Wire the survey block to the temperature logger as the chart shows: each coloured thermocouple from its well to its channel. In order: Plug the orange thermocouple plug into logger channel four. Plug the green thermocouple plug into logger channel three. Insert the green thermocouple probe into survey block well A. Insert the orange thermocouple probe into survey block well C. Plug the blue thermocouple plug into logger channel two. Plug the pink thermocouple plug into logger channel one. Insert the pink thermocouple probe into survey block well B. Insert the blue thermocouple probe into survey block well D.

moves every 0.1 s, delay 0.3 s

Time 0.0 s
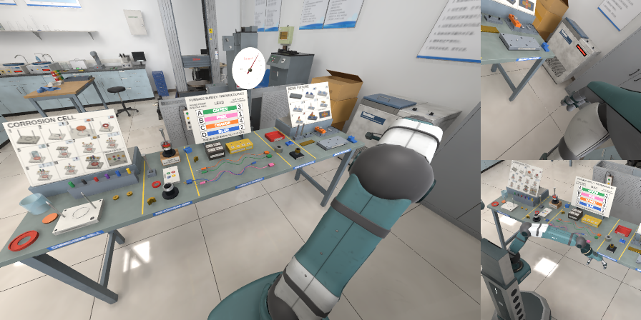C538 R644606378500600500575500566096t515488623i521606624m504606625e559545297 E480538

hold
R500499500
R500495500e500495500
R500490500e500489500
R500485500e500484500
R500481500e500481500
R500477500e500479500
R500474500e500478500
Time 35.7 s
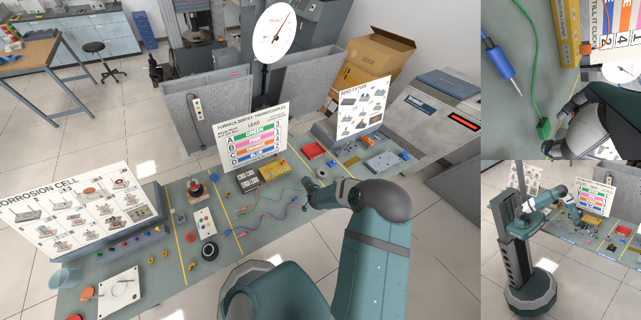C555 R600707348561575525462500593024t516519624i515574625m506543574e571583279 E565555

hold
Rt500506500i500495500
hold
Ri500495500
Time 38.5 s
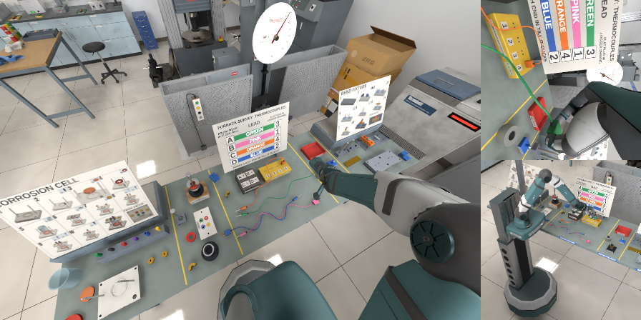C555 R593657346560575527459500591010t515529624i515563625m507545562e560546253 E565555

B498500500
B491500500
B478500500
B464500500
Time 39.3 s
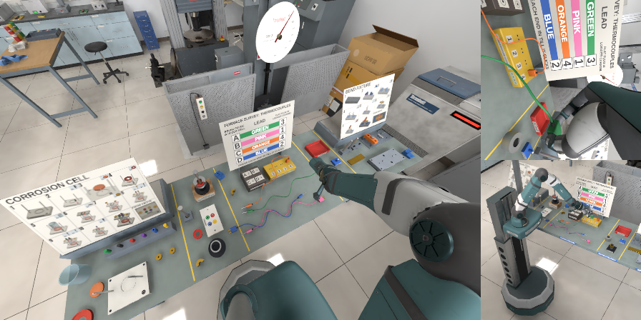C555 R593657346560575527459500591010t515529624i515564625m507545563e560547253 E565555

B441500499
B448500500
B457500500
B468500500
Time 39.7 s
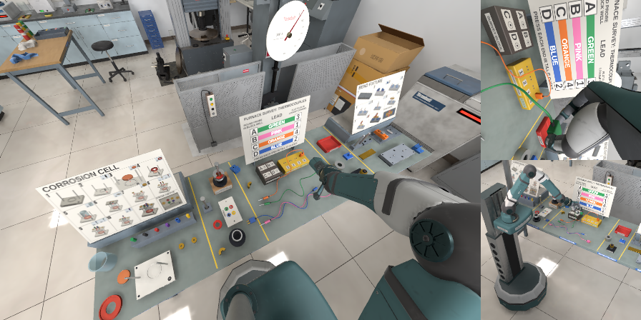C555 R593657346560575527459500591010t515529624i515564625m507545563e561546253 E565555

B482500500
hold
hold
hold
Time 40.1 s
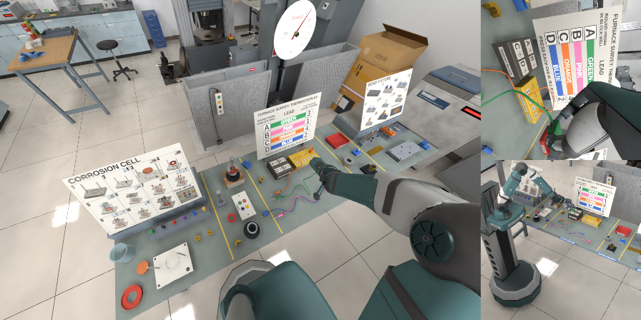C555 R594656346560575527459500591010t515529624i515564625m507545563e561546253 E565555

hold
hold
hold
hold
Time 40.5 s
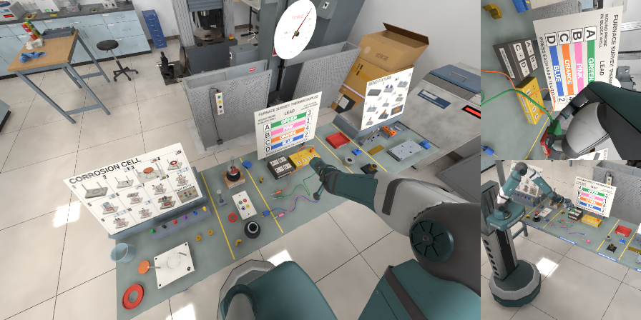C555 R593657346560575527459500591010t515529624i515564625m507545563e560547253 E565555

hold
R501502505502503504500
R503504510503507509500t501508498i501492498
R506506515505511513500
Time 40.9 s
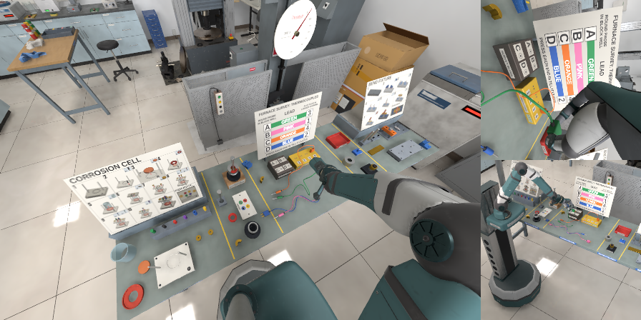C555 R593657346560575527459500591010t515529624i515564625m507545563e560547253 E565555

R507508519506514516500m500500499
R508510523508517520500
R508511526509519522500t501509498i501491498
R509512527510519523500t502511497i502489497
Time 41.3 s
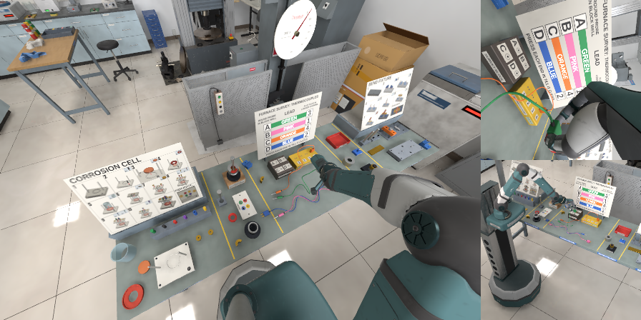C555 R595660352550583524475488596010t515529624i515564625m507545563e562550258 E565555

R509512527510520524500t502513497i502487496
R509512527511520524500t502515496i503485495
R509513526511519524500t502517495i503484494
R510514526511519524500t502519494i503482493
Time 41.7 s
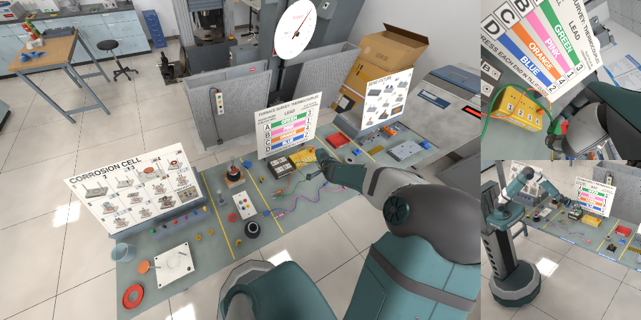C555 R598665363525594525510472595010t515529624i515563625m507545562e566559265 E565555

R510514526511519524500i502482494
R510514526511518524500
R510514526511518524500
R510514526512518525500
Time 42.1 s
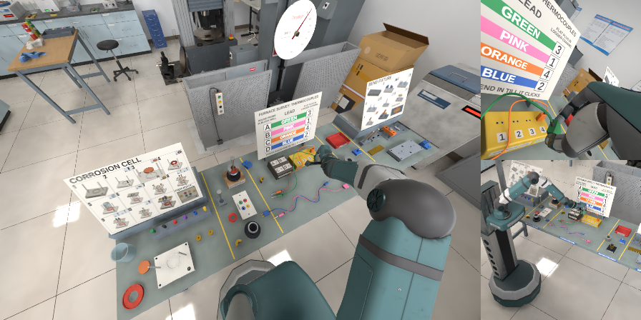C555 R601671375499593536548468582009t515530624i516563625m507545562e570570272 E565555

R510515525512518525500
R509515525512517524500
R508517525511516523500
R506521523509513519500
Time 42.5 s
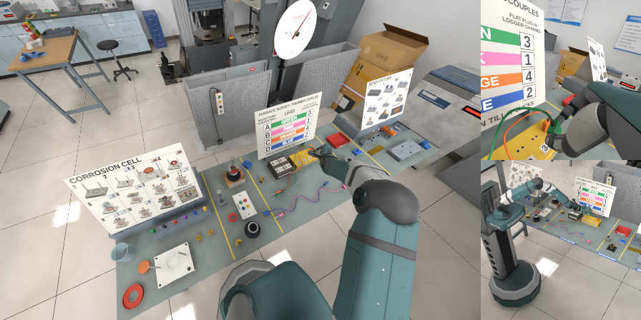C555 R604677388479581554577480560009t515530624i515563625m507545562e573583279 E565555

R503525520507509515500
R500522514504505508500
R499517508502501502500
R500509503t501515496i503485495
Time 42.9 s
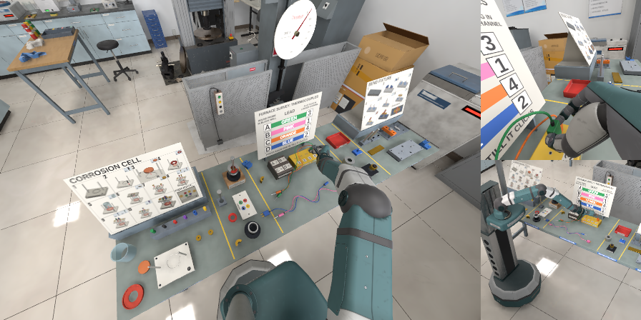C555 R606686398468565569590499543009t515530624i515563625m507545562e574599283 E565555

Rt500509498i501490498
Rt500507498i501492498
R500500500
R500500500t501508498
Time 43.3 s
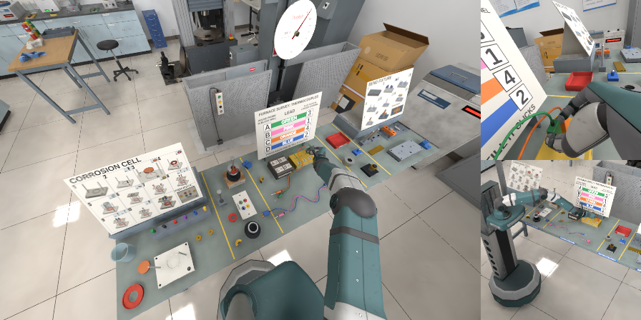C555 R605690401468564570591500542010t515529624i516563625m507545562e574605284 E565555

hold
Rt501509498
R500503500t501510497i501491497
R500506500
R500508500
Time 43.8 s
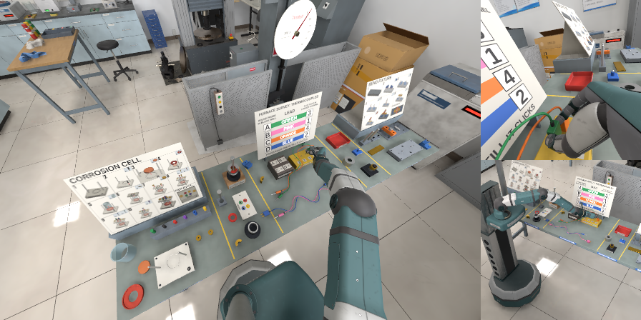C555 R605690401468564570591500542010t515529624i515563625m507545562e574605284 E565555

R500506500
R500504499
hold
hold
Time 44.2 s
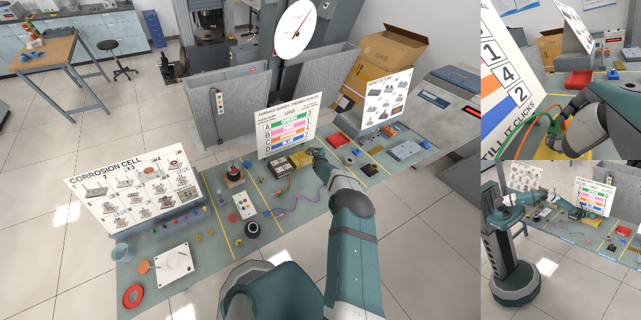C555 R605693401468564570591500542010t515529624i515563625m507545562e574608285 E565555

hold
R499505500t501512497i502487496
R499509500t501513497
R500511500t501515496i502485495
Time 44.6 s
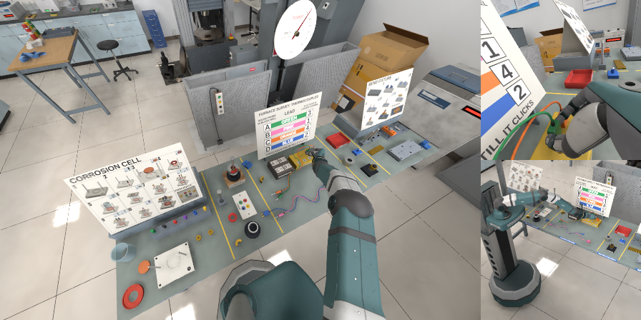C555 R605693401468564570591500542010t515529624i515563625m507545562e574608285 E565555

R500511500t501518495i503482494
R500513499t501521493i503480493
R500514500t501524491i504478491
R499512500t501527490i505475490
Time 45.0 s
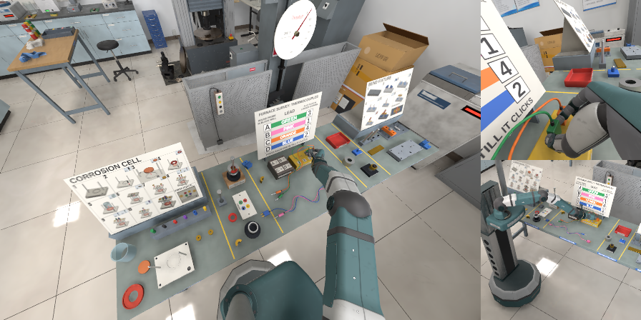C555 R606695401468563571591499542009t516529624i515562625m507545562e574611285 E565555

Rt501530488i505473488
hold
hold
R500503500t500529489
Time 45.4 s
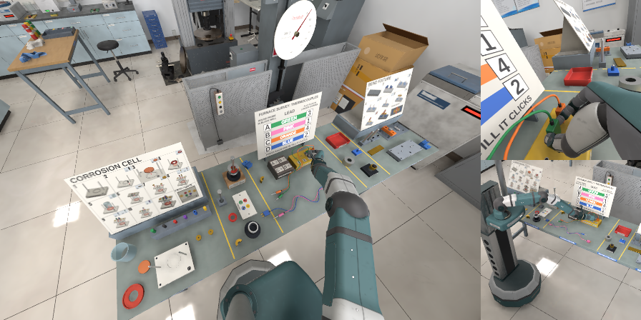C555 R606697401468563571591499542009t517530624i515562625m507545562e574612286 E565555

R500498500
R500498500
hold
hold
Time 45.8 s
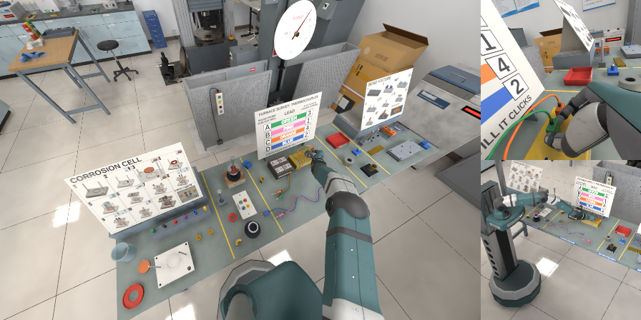C555 R606697401468563571591499542009t517530624i516562625m507545562e574611285 E565555

R499500500t500515495i502485495
R498500499t501500500i500499500
Rt500498500i500502500
Rt500496500i500503500
hold
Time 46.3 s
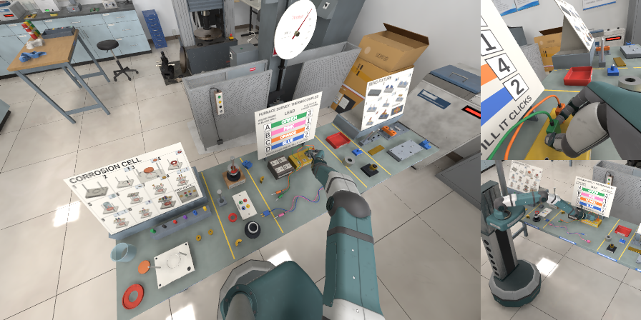C555 R606697401468563570591500542009t516530624i516563625m507545562e574611285 E565555

R500499499
R502495495
R504489490500501500500
R507483484500502500500
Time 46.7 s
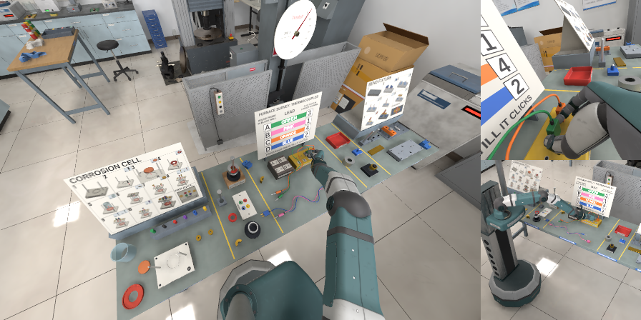C555 R605697400468564570591500542014t516526624i516566625m507545562e574610285 E565555

R509481480500502500500t500499500m500499504
R510479476500503500500i500501500m500498507
R511477473500503500500m500498507
R511478473499503500500t499500500i499501500m499500506
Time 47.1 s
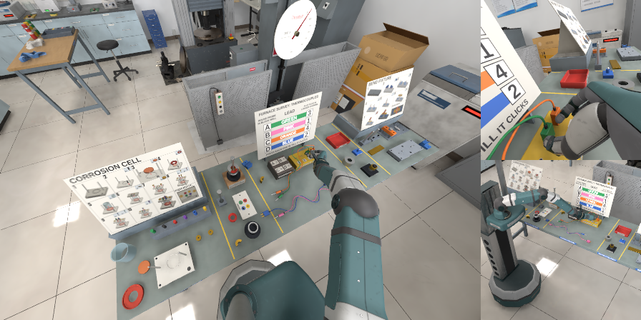C555 R608691395469563571592500540015t516526624i516567625m507545562e575600283 E565555

R511480475499503500500m499501505
R509485481
R506489487500502500500
R502495493m500500501
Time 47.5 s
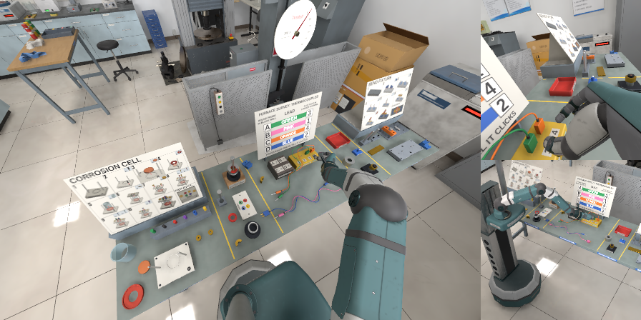C555 R613682384473564572593500536015t515525624i515568625m506543571e577585278 E565555

Rm500500501
R500500500
hold
B501500500
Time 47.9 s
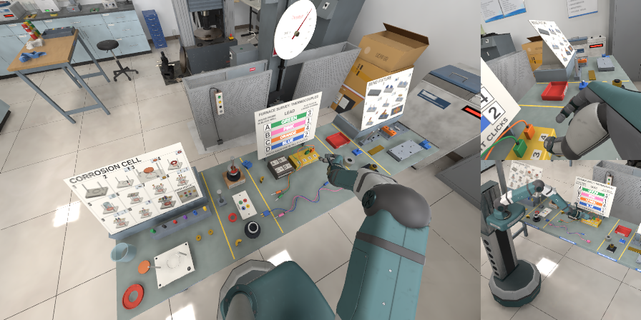C555 R615678379474563573594500534016t515525624i515568625m506543573e578581276 E565555

B510500500
B524500500
B537500500
B541500500
